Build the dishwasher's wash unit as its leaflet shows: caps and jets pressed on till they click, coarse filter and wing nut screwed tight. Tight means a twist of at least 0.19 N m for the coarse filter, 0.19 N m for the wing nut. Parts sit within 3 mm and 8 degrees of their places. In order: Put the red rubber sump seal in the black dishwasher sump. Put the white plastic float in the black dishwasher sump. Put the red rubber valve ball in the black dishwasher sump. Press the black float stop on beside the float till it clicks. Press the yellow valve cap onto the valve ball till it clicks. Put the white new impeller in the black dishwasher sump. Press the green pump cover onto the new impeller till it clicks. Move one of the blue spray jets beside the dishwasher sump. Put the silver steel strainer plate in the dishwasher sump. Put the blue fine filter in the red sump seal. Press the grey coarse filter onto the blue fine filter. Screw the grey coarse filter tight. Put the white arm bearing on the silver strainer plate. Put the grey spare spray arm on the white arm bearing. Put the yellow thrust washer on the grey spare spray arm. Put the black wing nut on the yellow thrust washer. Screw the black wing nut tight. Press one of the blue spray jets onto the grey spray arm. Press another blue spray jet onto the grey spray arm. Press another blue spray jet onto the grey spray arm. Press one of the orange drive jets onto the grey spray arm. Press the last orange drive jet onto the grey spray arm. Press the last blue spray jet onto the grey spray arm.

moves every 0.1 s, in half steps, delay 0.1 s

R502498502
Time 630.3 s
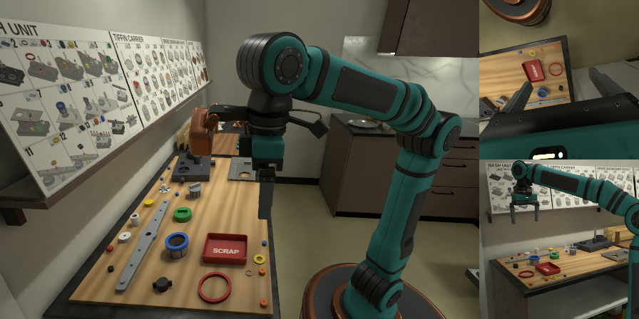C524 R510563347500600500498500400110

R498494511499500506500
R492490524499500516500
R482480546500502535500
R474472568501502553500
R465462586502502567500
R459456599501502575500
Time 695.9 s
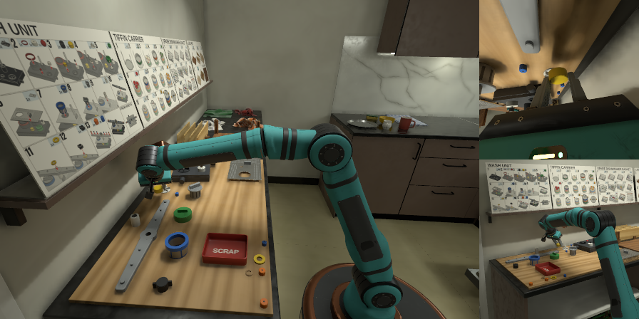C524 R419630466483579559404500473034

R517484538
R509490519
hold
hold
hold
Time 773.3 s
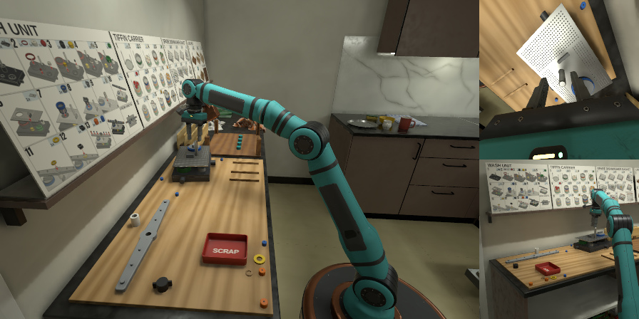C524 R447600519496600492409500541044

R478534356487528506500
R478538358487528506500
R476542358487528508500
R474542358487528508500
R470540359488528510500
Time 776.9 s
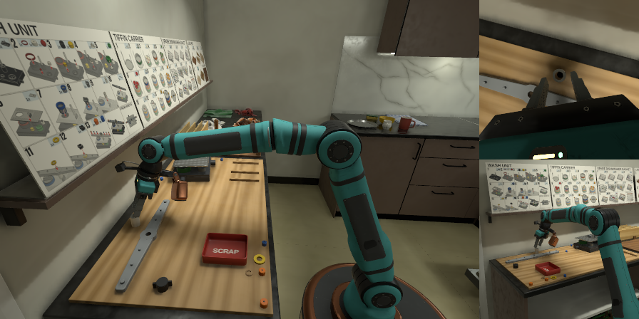C524 R412628421464592484459500591044

R491528494
R493520495
R497512496
R500506498
hold
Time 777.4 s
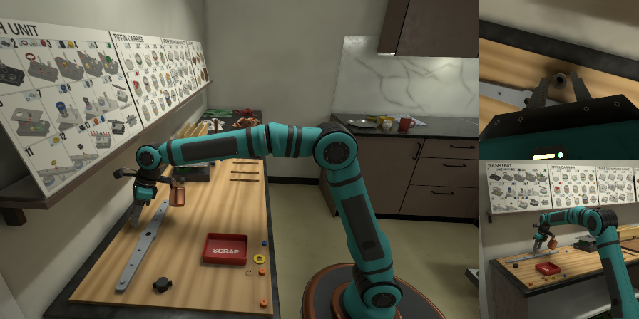C524 R410634420464592484459500591044

hold
R502498500500502500474
hold
hold
hold
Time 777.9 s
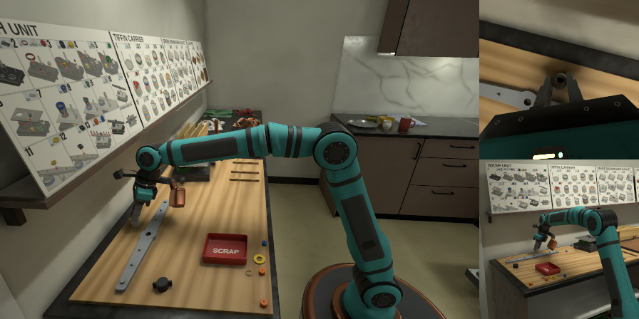C524 R410634419464592484460500591027

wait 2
R502492502
R505484507
R512476522
R522472545500500502500
R533468569499500504500
R543464592
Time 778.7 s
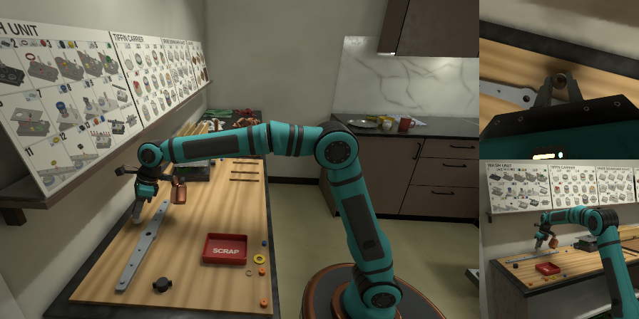C524 R411632422464592484460500592027

R546464597
R540468588
R530476566
hold
R509492515
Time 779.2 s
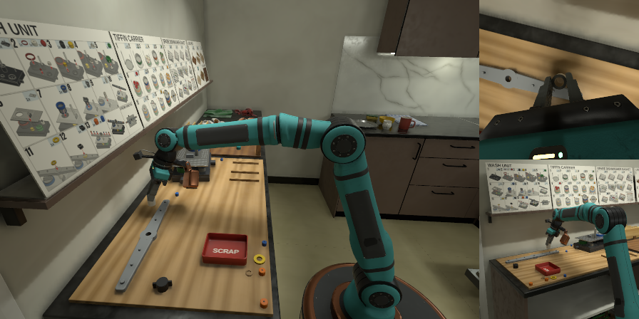C524 R419626440462591483460500591027

hold
hold
hold
R511490516500500502500
R519482537
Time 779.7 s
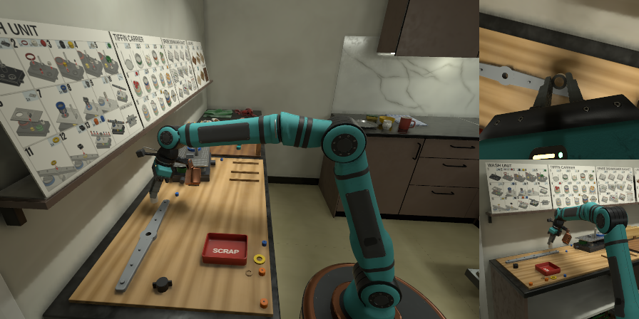C524 R420625442463591484460500592027

R532470567499500504500
R543462592
R551456611
R554452620498500502500
R553448625
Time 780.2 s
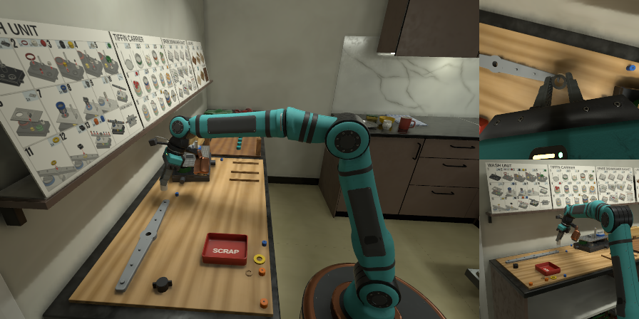C524 R427619458461590483459500591027

R549446625
R545442626
R541440625
R537436625502500498500
R535434626504500497500
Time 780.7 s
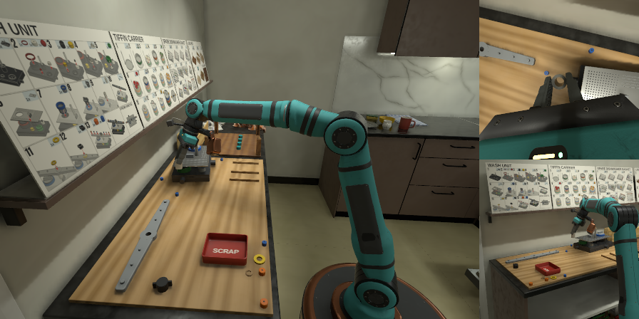C524 R437608484460590482459500591027

R535434626
R533434626504502497500
R533434626501500496500
R532436622501500496500
R527446607501500496500
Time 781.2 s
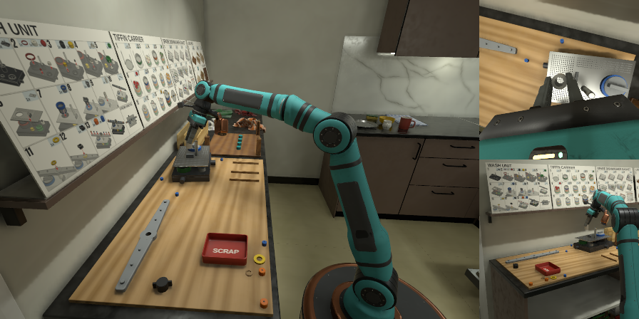C524 R444595510463591483459500591027

R524458587
R517474560
R513488536502500500500
R507498517
R505500505
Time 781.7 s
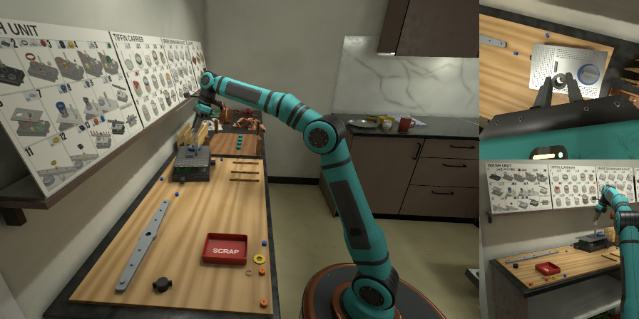C524 R447589525464592484459500591027

R502500502
hold
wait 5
R503496495
hold
hold
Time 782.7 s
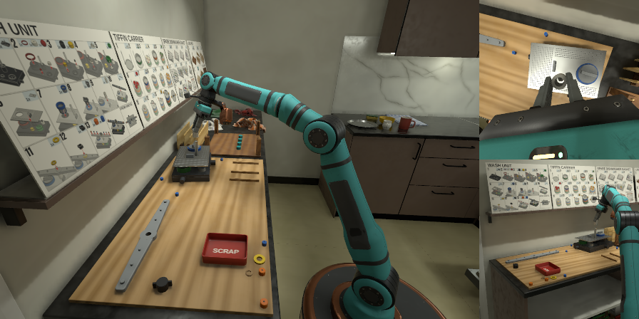C524 R448590525464592484459500591027

hold
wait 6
R502510498
R502524498
R502528498
R502524498
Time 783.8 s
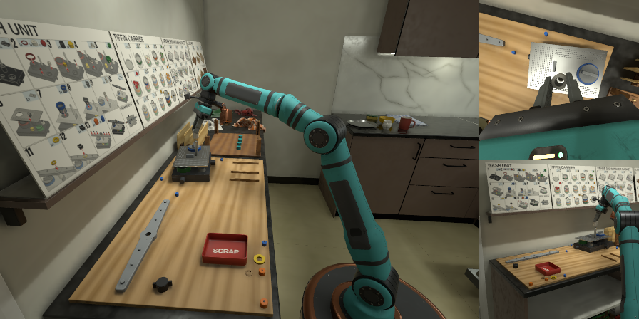C524 R447591525464592484459500591027

R502520498
R502520498
R502532498
R502546498
R502556498
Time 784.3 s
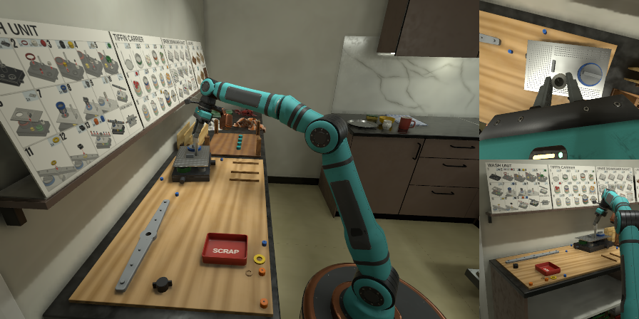C524 R447597525464592484459500591027

R504562497
R502562498
R502558498
R502544498
R502530498
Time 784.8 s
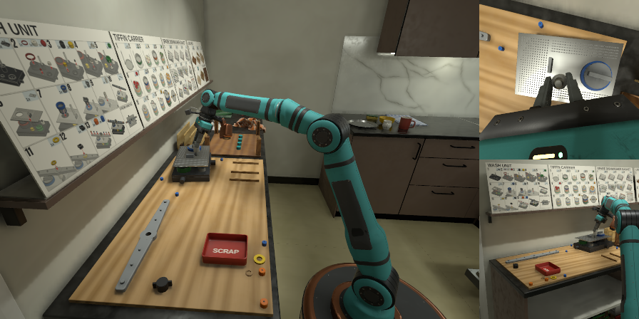C524 R447608525464592484459500591027

hold
hold
hold
hold
R502498498500500500515
R502498498500500500511
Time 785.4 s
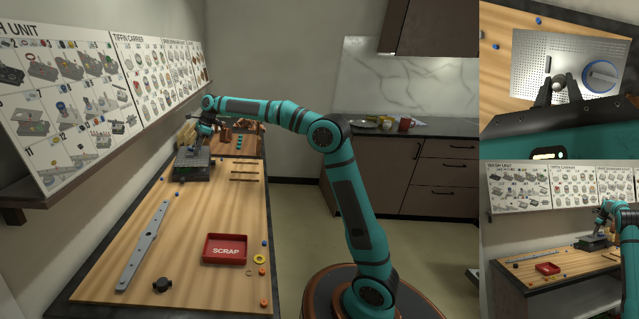C524 R447613525464592484459500591026

hold
hold
R504488497
R504472497
R497460494
R483456487500494500500
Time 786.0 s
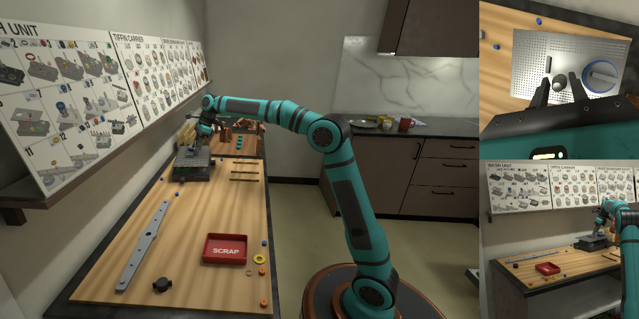C524 R447613525464592484459500591037

R469466477500490500530
R460482469500484500500
R462496450500480500500
R476504425502476500500
R490514398504474497500
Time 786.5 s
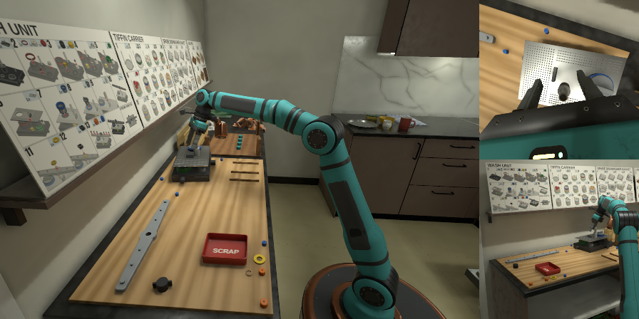C524 R441607521466592481453500588067

R498518376505472493500
R502520367508470490500
R503522361510470488500
R503524361510470488500
R501524360510468488500
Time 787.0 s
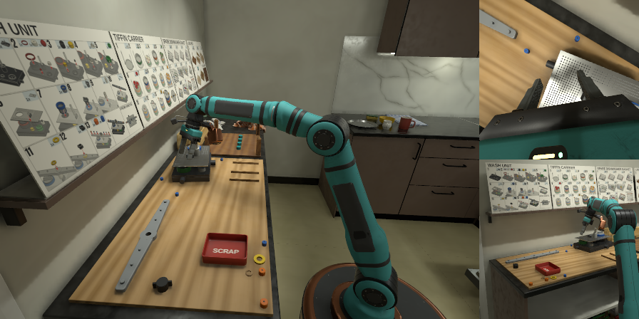C524 R440612497474594479436499577067

R499526362510468488500
R497524360510466490500
R497524362513466492500
R495524363513466492500
R493526363511464492500
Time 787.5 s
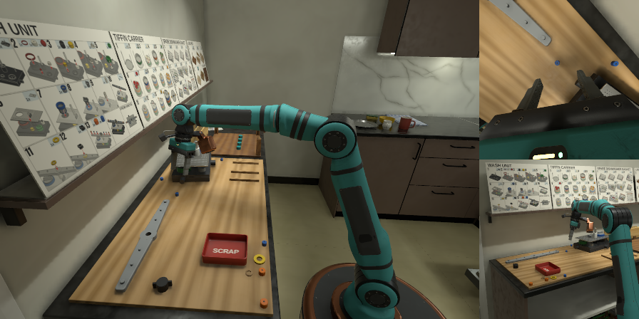C524 R439617469486597482420500561067

R492524363511464492500
R492524363511464494500
R491524361511464496500
R491524361511464496500
R489524362511464496500
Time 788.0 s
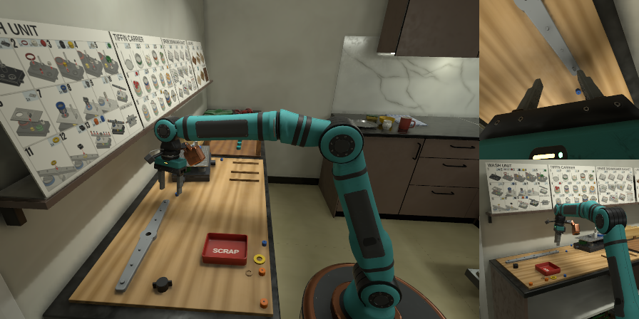C524 R437623442495599489408500539067

R488524364511464496500
R486524366512466498500
R488524378512468498500
R489522396510472500500
R492520424506480499500
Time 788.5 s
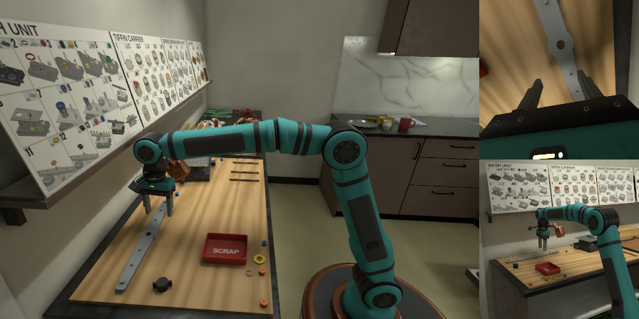C524 R433628415499600497401500515067

R495516452504488499500
R498512476500494500500
R500508488
R501504496
hold
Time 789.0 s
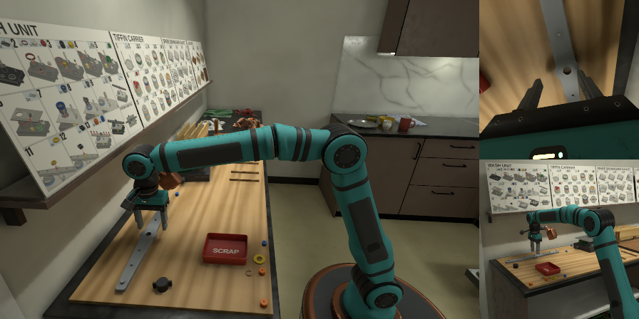C524 R432632405500600500400500506067

hold
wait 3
R503498504
hold
hold
R500496502
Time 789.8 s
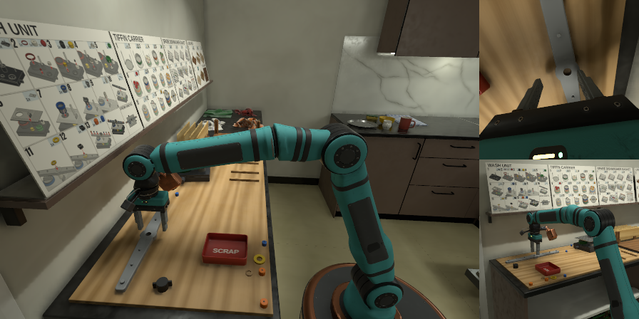C524 R432633405500600499400500505067

hold
hold
hold
R490506500502498500500
R478518500502496500500
R473532499
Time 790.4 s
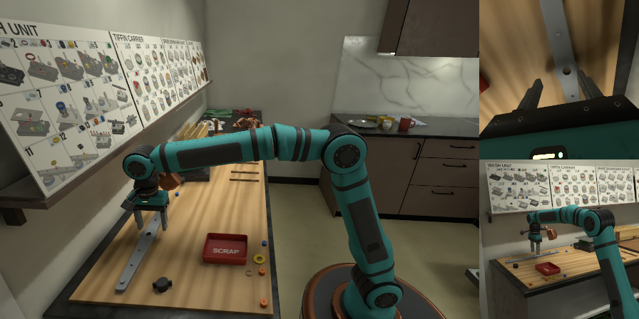C524 R432632405500600500400500505067

R478540500
R488536500
R496526501
R500514500
R502506500
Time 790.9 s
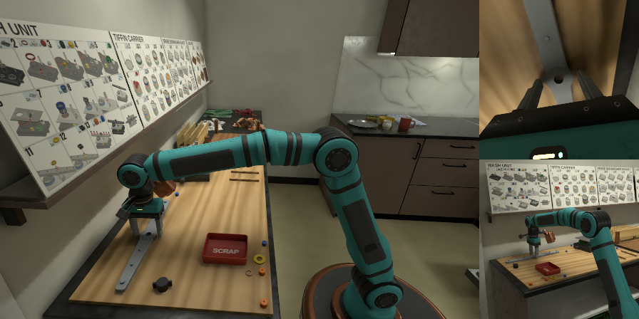C524 R427640405500600500400500504067

R502502500
hold
hold
R502498500500498502474
hold
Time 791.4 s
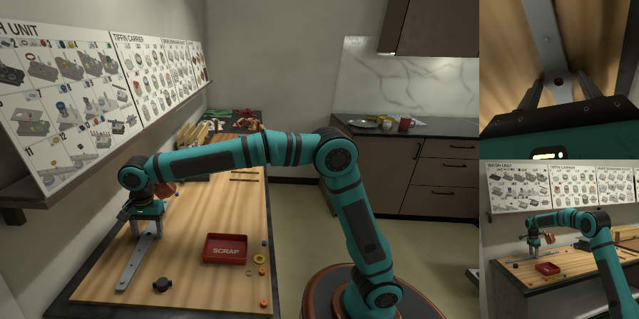C524 R427641405500600500400500504067

hold
R502496502500500500500
R502490502
R503478506
R511468516
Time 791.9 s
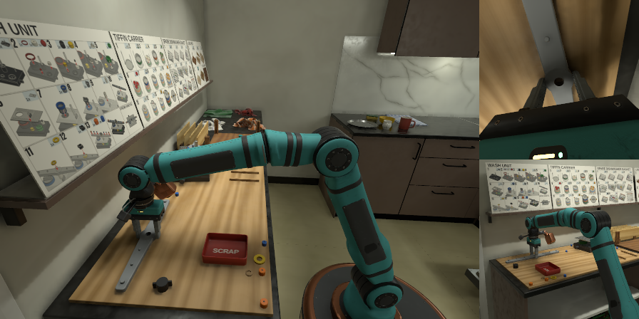C524 R427641405500600500400500503051

R523464535
R530462555502500500500
R534460573504498499500
R528460578
R522462577504496499500
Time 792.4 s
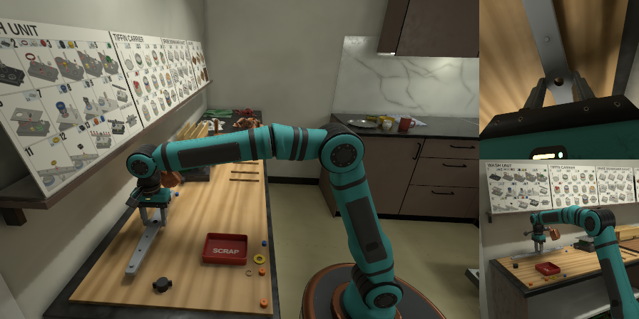C524 R432634414500600501400500503051

R515468558
R509480537
hold
hold
hold
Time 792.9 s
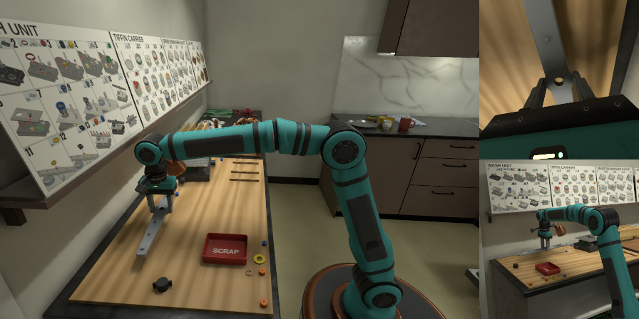C524 R434629423500600503400500501051

hold
R505488517502500502500
R507476539
R511460573504498501500
R514446601506496501500
R515438619506494501500
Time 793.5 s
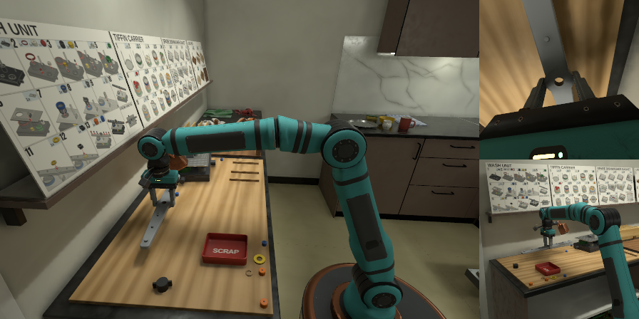C524 R435626431500600504400500500051

R518434631506494501500
R518436635506494499500
R519438637504494499500
R519440637504494499500
R517442637502494502500
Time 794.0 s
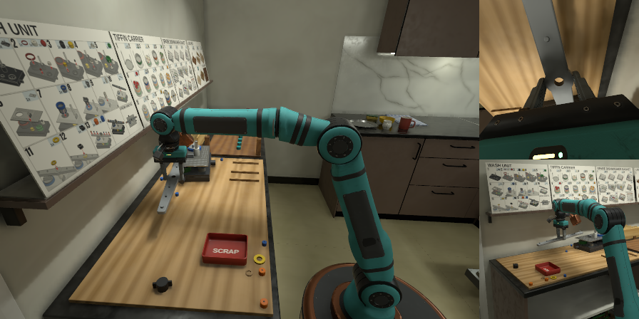C524 R438613457499600507400500496051

R517444639502494502500
R517446639502494500500
R519446639
R519448639
R521454638498498500500
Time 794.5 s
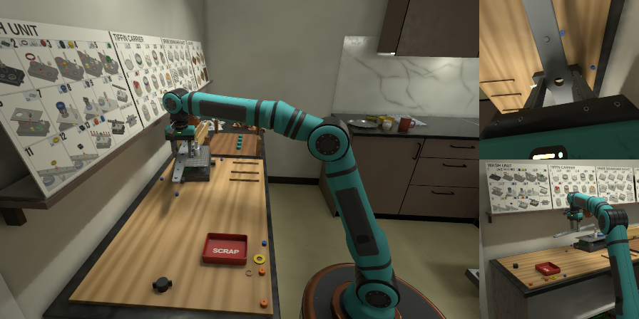C524 R442603485499600508400500492051

R523462640496500501500
R525468640494500499500
R527472637494502499500
R524478620494502499500
R520484598
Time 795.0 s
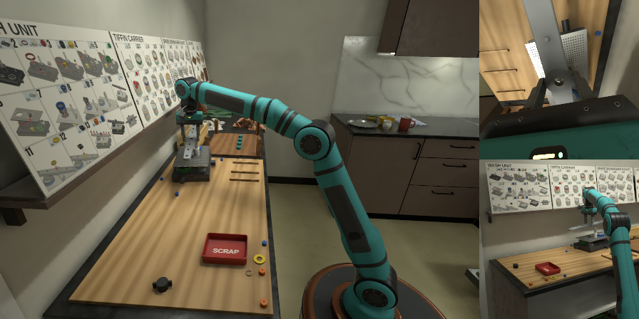C524 R446596514499600504400500492051

R514494567
R509500539498500500500
R506502519
R503502508
hold
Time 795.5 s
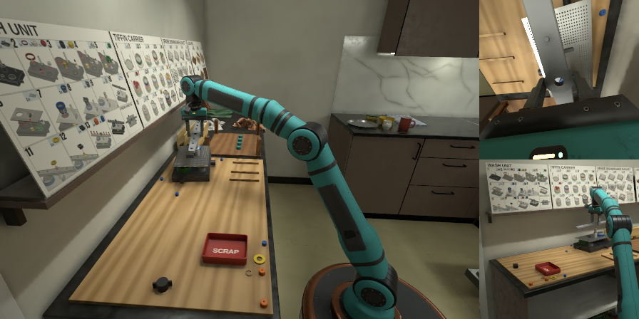C524 R448596526499600502400499492051

hold
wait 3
R503496495
R503496493
hold
hold
